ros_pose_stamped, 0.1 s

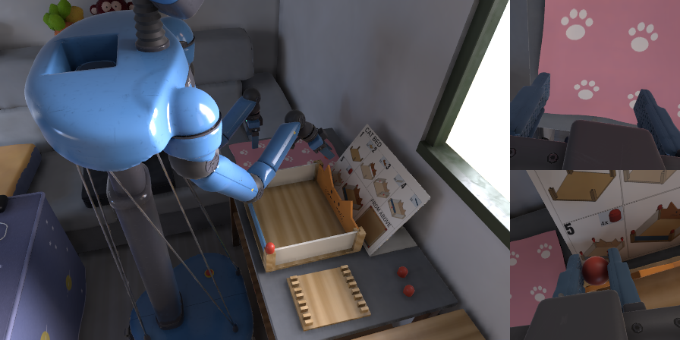R 614 125 189, 66 -8 -74, -13 -99 0, 29. L 378 427 80, 0 0 -100, 0 -100 0, 94. Base. Camera 55 -867 1082, 19 72 -67, 97 -25 0
right_pose: {position: {x: 0.6144, y: 0.1248, z: 0.1891}, orientation: {x: 0.931, y: -0.060, z: 0.358, w: 0.022}}
right_gripper: {position: 0.0288}
left_pose: {position: {x: 0.3782, y: 0.4269, z: 0.0802}, orientation: {x: -1.000, y: -0.001, z: -0.002, w: 0.001}}
left_gripper: {position: 0.0940}
base: {forward: 0.0000, left: 0.0000, turn_left: 0.000}

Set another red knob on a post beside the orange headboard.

right_pose: {position: {x: 0.6002, y: 0.1596, z: 0.1708}, orientation: {x: 0.930, y: -0.076, z: 0.358, w: 0.028}}
right_gripper: {position: 0.0007}
left_pose: {position: {x: 0.3781, y: 0.4266, z: 0.0803}, orientation: {x: -1.000, y: -0.001, z: -0.002, w: 0.001}}
base: {forward: -0.0001, left: 0.0000, turn_left: 0.000}
